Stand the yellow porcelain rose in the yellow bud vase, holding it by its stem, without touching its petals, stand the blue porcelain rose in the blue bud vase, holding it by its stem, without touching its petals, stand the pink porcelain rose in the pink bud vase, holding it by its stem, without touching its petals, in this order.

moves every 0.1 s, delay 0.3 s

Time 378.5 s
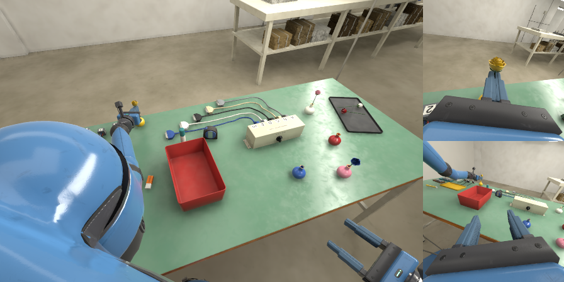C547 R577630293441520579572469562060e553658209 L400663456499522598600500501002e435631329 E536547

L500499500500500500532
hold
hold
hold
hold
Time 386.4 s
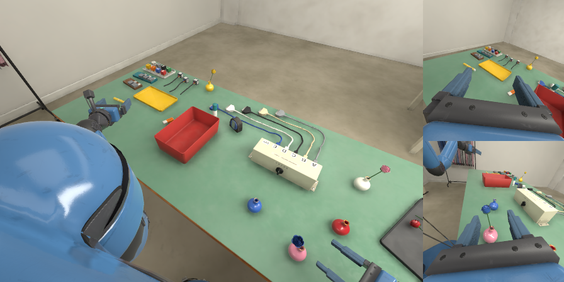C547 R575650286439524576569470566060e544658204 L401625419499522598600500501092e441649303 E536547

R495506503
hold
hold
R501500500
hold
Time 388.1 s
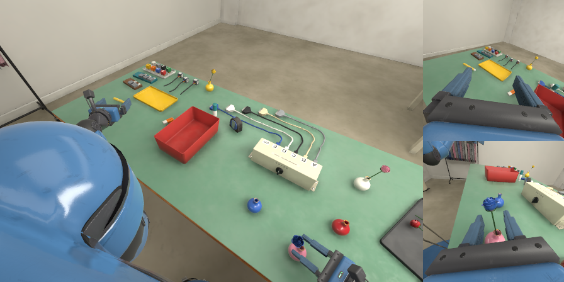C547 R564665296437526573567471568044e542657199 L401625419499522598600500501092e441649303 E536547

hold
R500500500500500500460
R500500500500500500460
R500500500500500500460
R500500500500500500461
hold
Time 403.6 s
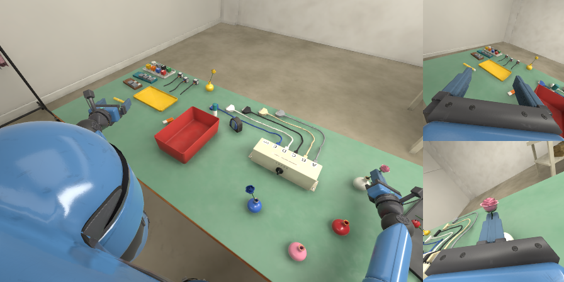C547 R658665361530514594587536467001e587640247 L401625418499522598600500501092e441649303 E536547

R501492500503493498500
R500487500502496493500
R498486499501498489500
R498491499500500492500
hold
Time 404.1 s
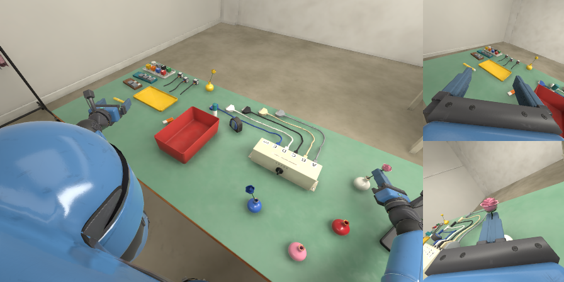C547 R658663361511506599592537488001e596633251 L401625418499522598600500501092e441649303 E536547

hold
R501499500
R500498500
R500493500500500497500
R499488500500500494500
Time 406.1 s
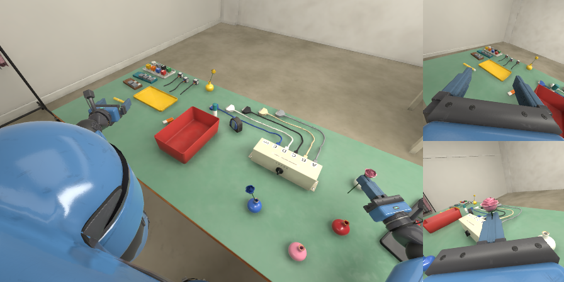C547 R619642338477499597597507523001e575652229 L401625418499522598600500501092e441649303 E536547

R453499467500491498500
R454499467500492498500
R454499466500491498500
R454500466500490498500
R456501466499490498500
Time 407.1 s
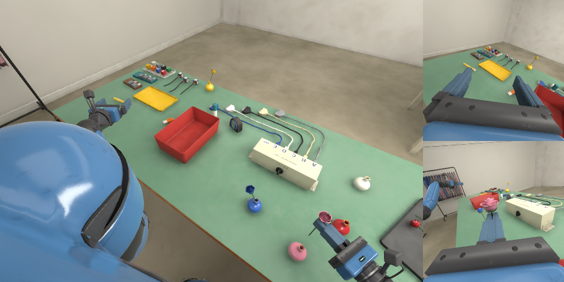C547 R571642303449504586586501551001e544658201 L401625419499522598600500501092e441649303 E536547

R499502498500498500500
hold
hold
R500503500
R500506500501500500500
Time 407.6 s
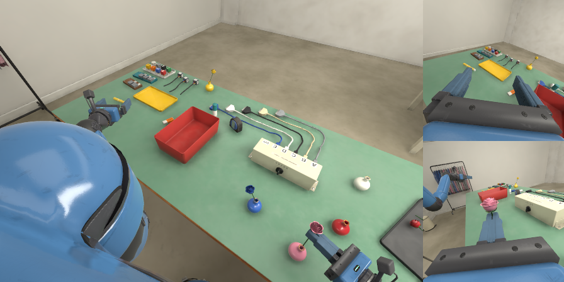C547 R566645298442507581582500558001e541657199 L401625418499522598600500501092e441649303 E536547

R500508499
R500510499
R500512499
R500513499499500499500
R500516500498500498500
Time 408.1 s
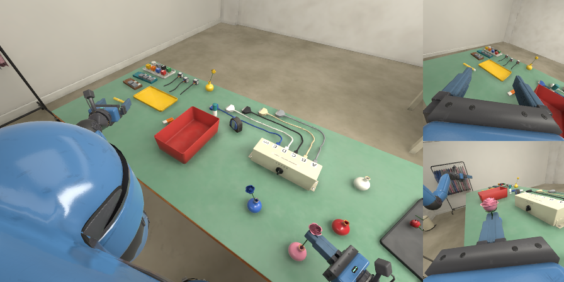C547 R566648298442506581581500558001e541657199 L401625418499522598600500501092e441649303 E536547

R499519501496500497500
R499519502494500496500
R499519502493500495500
R499516501494500496500
R500512499496500498500
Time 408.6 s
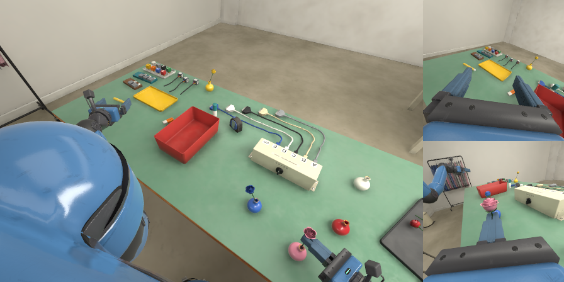C547 R566657298442512581581499558001e540657198 L401625419499522598600500501092e441649303 E536547

R501507499
hold
hold
hold
R500499500500500499540
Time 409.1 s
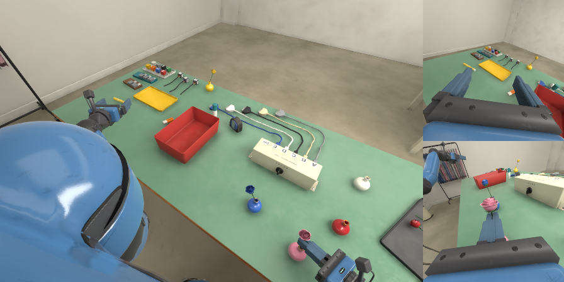C547 R566664299443520580581500558001e540657198 L401625419499522598600500501092e441649303 E536547

R500499500500500500540
R499500500500500500540
R500500499500500500540
R500500499500500500540
R500500500500500500530
hold
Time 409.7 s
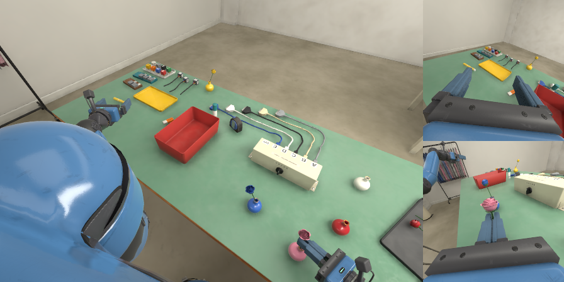C547 R566663299443521580581500558005e540657198 L401625419499522598600500501092e441649303 E536547

hold
hold
hold
hold
hold
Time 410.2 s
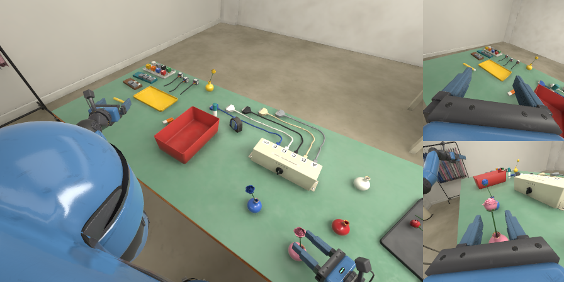C547 R566664299443521580581500558050e540657198 L401625419499522598600500501092e441649303 E536547

R505498494
R510496487500500501508
R513494481
R515490478500500500527
R515480479
R513468482500500500530
R509462486
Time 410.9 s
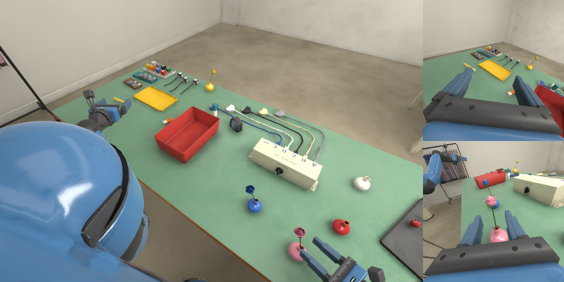C547 R570662294443520580581500558050e539657199 L401625418499522598600500501092e441649303 E536547

R506462490500500500506
R504469494
R503478496
R502488498
hold
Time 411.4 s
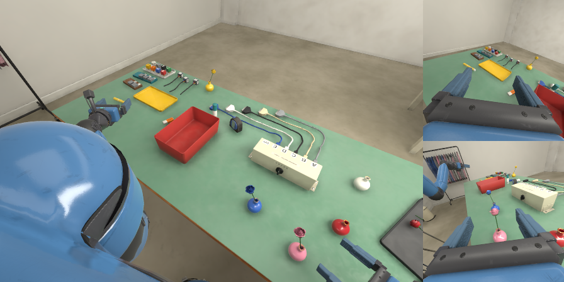C547 R576644284444521580582500557094e541658203 L401625419499522598600500501092e441649303 E536547

hold
hold
hold
hold
hold
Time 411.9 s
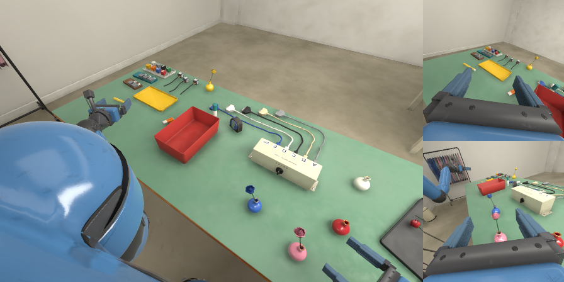C547 R577640283443520580582500558094e543658204 L401625419499522598600500501092e441649303 E536547

hold
hold
hold
hold
hold
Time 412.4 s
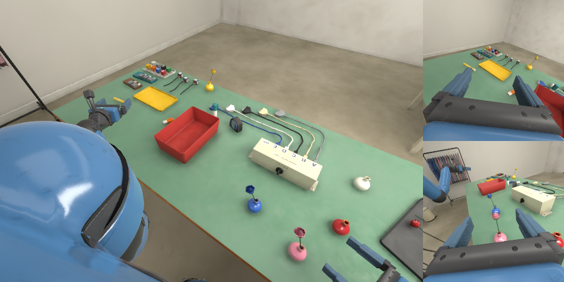C547 R577640283443520580582500558094e543658204 L401625419499522598600500501092e441649303 E536547

done
